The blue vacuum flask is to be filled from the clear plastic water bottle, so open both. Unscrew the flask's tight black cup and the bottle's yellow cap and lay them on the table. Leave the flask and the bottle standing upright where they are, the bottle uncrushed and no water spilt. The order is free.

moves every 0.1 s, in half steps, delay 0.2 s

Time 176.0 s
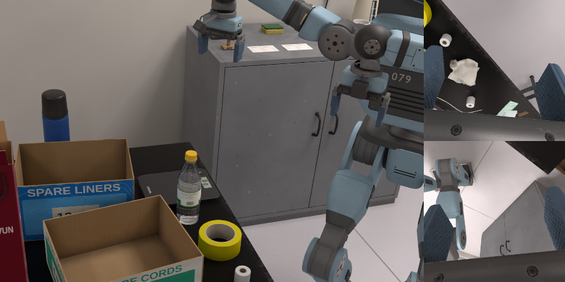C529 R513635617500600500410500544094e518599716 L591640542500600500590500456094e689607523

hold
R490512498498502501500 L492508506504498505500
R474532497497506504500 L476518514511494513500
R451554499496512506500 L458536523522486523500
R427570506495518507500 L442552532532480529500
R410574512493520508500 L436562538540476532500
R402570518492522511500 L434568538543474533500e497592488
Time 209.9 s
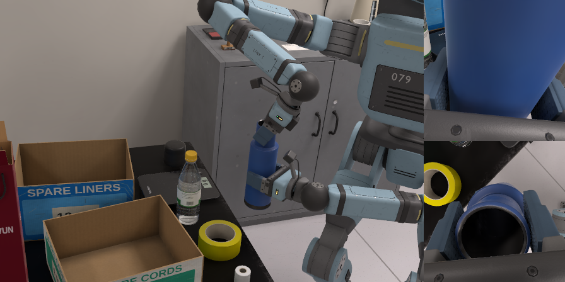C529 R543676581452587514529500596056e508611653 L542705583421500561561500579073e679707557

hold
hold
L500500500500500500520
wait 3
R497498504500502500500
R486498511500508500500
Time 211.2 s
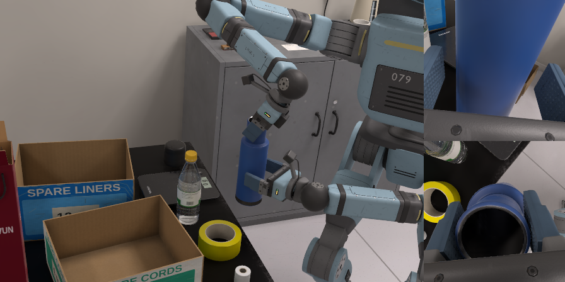C529 R534676588455587521542500591056e505613663 L542705583421500561561500579093e679707557

R414498561500526500500
R408496562500526500500
R404498564500524500500
R403498560501520502500e503526581
R404496558501514502500
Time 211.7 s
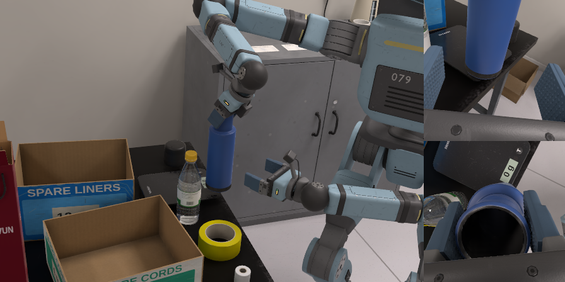C529 R512676603461587531561500579056e504619682 L542705583421500561561500579093e679707557

R402496554498510501500
R399498553498508501500
R396498551500504500500
R396496546
R394496542500496500500
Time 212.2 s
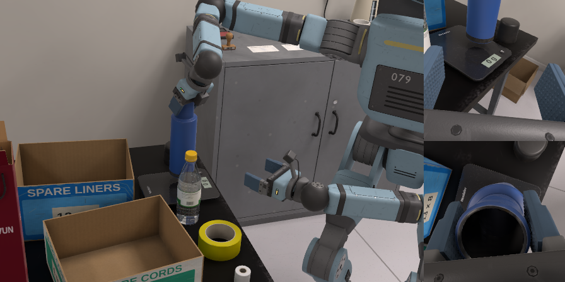C529 R485676619464587535570500572056e506628701 L542705583421500561561500579093e679707557

R393496541500492500500
R390496535500488500500e506500513
R389496532501486502500
R388494525499482503500
R387498519500476500500
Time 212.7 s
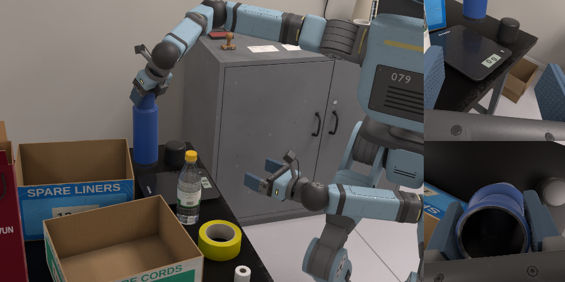C529 R452676632462587532564500576056e508632709 L542705583421500561561500579093e679707557

R384498514500472500500
R383496506501470502500
R386496498499466503500
R385498487498462501500
R386502480500460500500
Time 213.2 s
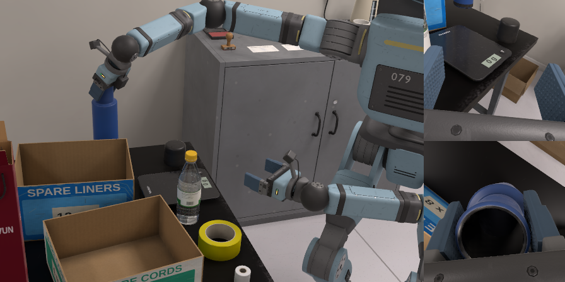C529 R424677636456587523546500589056e506630705 L542705583421500561561500579093e679707557

R391506468501456502500
R405514464501458502500
R431522467501468502500
R457528474501478502500
R478528482501488502500
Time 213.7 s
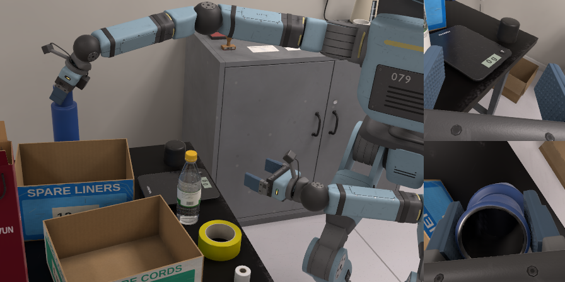C529 R394682630451587505509500600056e502630679 L542705583421500561561500579093e679707557

R490522489
R498514492 L503498501
R502506495500500500529
R502502499
hold
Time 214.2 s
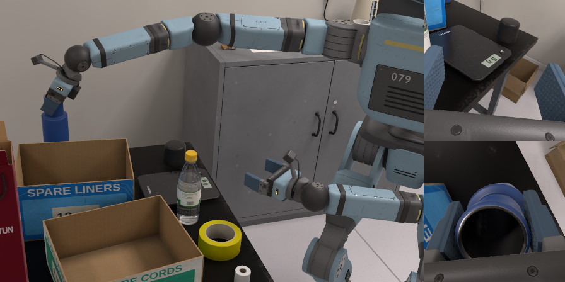C529 R390688628450587502504500600056e502634672 L542705583421500561561500579093e679707557

hold
hold
hold
hold
hold
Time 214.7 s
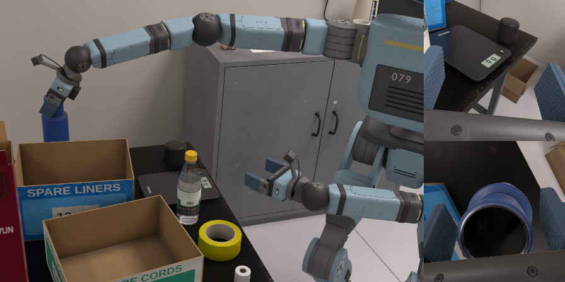C529 R390688628450587502504500600085e502634671 L542705583421500561561500579093e679707557

hold
R511482499 L496500497500496500500
R521462498e500470538 L493500495500492500500
R535440499497500499500e502464555 L492500493500490500500
R548430494496502495500e505464562 L490502489500486500500
R571446472492508488500 L489502487500484500500
R594468446489514481500 L489502487500484500500
